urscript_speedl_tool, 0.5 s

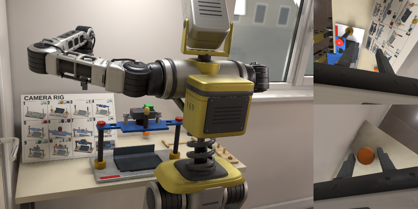R 283 626 1576, 14 94 31, 91 0 -41, 52. L -278 316 1185, 0 100 0, -34 0 94, 50. Base. Camera 668, 2 30 95, 100 -8 0

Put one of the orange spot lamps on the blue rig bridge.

speedl(in_tool([0.003, -0.001, -0.011, 0.00, 0.00, 0.00]), a=5) # right
rq_move(187) # right
speedl(in_tool([0.000, 0.000, 0.000, 0.00, 0.00, 0.00]), a=5) # left
rq_move(139) # left
set_base([0.000, 0.000, 0.000])
